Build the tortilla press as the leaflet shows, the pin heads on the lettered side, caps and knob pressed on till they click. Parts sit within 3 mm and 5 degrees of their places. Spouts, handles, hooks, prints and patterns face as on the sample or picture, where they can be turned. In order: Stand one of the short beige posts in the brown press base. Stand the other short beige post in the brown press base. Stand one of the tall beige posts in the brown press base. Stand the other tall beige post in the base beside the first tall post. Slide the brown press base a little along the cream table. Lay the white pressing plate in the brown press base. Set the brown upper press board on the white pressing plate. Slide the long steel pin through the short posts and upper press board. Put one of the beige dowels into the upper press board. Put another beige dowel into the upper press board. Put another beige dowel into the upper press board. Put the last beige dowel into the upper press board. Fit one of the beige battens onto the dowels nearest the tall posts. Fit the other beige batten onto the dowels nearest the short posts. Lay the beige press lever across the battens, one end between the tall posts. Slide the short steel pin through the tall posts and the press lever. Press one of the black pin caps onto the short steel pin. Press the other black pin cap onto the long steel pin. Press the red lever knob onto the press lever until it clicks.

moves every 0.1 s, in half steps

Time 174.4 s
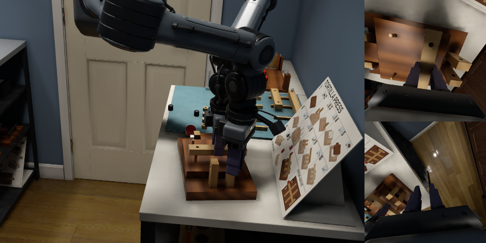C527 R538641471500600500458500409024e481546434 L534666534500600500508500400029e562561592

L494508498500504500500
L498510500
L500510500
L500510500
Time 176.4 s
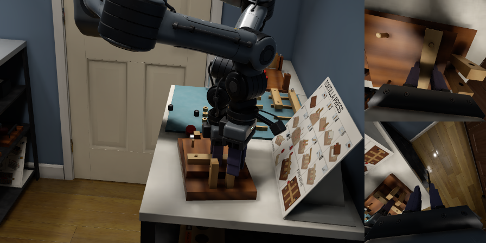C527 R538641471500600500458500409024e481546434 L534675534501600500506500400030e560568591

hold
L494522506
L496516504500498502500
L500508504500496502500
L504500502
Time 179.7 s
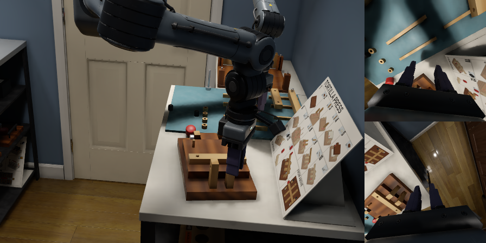C527 R538641471500600500458500409024e481546434 L572661607500600500573500431048e566554670

L547500595500474500500
L549500595502474498500
L549502595502472500500e466492551
L547502593500472500500
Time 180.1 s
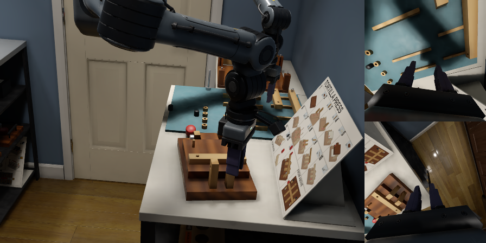C527 R538641471500600500458500409024e481546434 L581662626500600500584500445048e557552685

L547500593500474498500
L547500593500474500500
L549500593500474500500
L549502593500474500500
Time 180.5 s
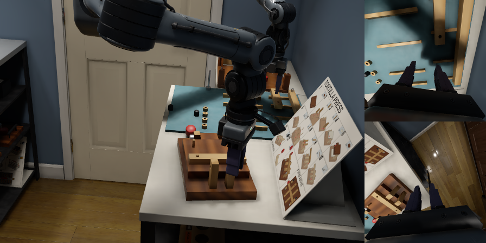C527 R538641471500600500458500409024e481545434 L593662649500600500594500466048e549553693

L547502593502474500500e487496513
L547500593502474500500
L547502589500474498500
L535522574500478500500
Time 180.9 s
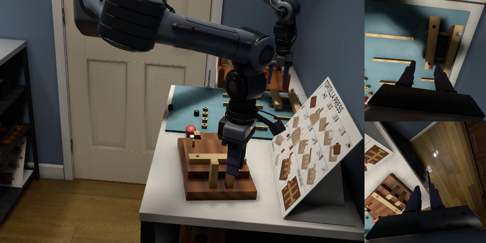C527 R538641471500600500458500409024e481546434 L604662670500600500599500486048e547553696

L524540550500486500500
L514542523
L504536506502498500500
L500520498
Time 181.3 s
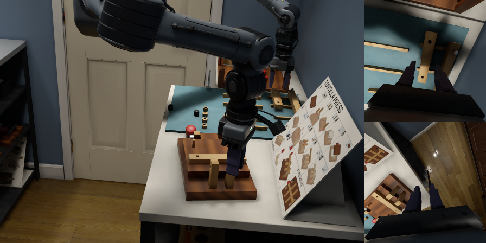C527 R537641471500600500458500409024e481546434 L607670677499600500600501493048e550557693

L500506498
L500500500500500498500
L500500500
hold
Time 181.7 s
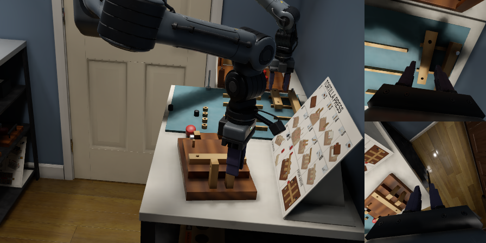C527 R538641471500600500458500409024e481546434 L607671677500600500600500493048e549557693

hold
L500510500
L500522500
L500538500500498500500
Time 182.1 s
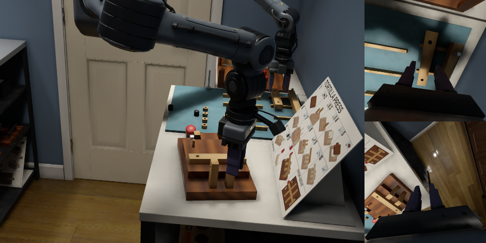C527 R538641471500600500458500409024e481546434 L607673677500600500600500493048e550559692

L502548500
L500542500
L500528500e513508485
L500514502500500500500e507502491
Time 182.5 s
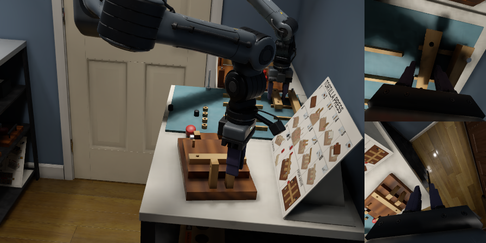C527 R537641471500600500458500409024e481546434 L607682677500600500600500494048e553563689

hold
L498500500
L500498500500500500460
L502500500500500500460
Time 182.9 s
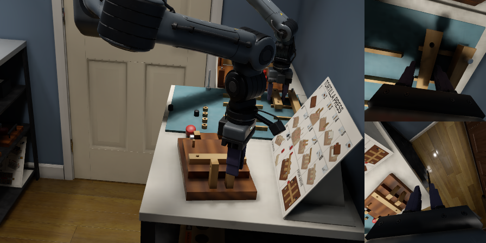C527 R538641471500600500458500409024e481546434 L607683677500600500600500494048e553563688

L500500500500500500460
hold
L500500500500500500464
hold
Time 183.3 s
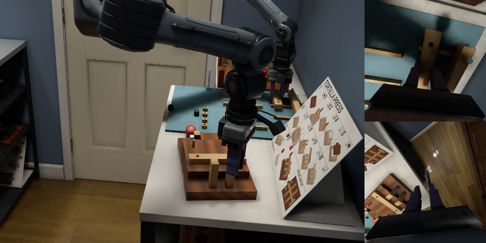C527 R538641471500600500458500409024e481546434 L607683677500600500600500494029e553563688

hold
hold
L500484500
L500466498
L495450492500504500500
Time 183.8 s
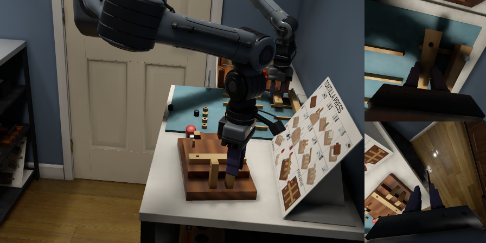C527 R537641471500600500458500409024e481546434 L607679677500600500600500494029e552561690

L486442479500508500500
L470454452500516500500
L455474429500524502500
L448488416500528502500
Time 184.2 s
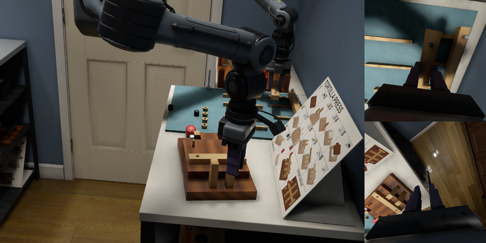C527 R538641471500600500458500409024e481546434 L603670669500600500599500484029e548556694

L448488414500528500500
L448488414500528500500
L448490414498528500500
L448490416498528500500
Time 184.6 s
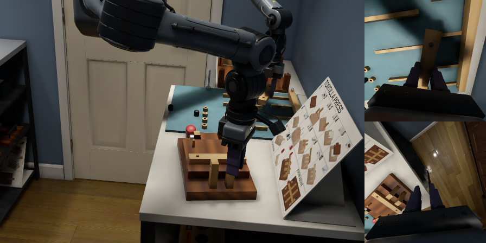C527 R538641471500600500458500409024e481546434 L589667647500600500592500461029e549556693

L448488416500528500500
L448488414500530502500
L448490416500530502500
L448490416500528500500
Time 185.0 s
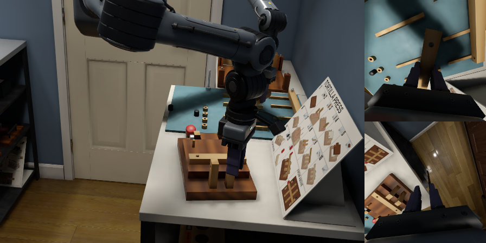C527 R538641471500600500458500409024e481546434 L578665629500600500581500441029e555556687

L446490416500528500500e538500447
L446490414500528502500e542498439
L448488414500528500500e541502429
L448488416500530500500e539502427
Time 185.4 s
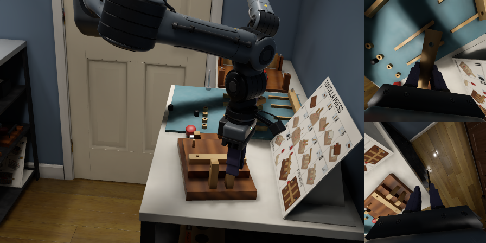C527 R538641471500600500458500409024e481546434 L566662609500600500566500425029e564557673

L448488416498530502500e534504417
L448488414498528502500
L446488414500528500500
L448490416500528500500e524490392
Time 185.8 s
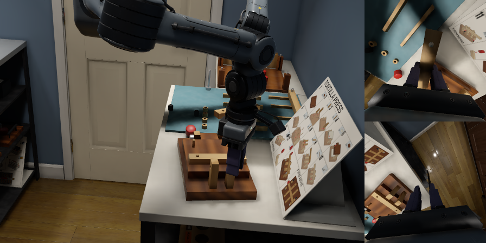C527 R538641471500600500458500409024e481546434 L554660590500600500547500412029e571558653

L450490415500528500500
L450488415500528500500
L444490416500528500500
L446490416500530500500
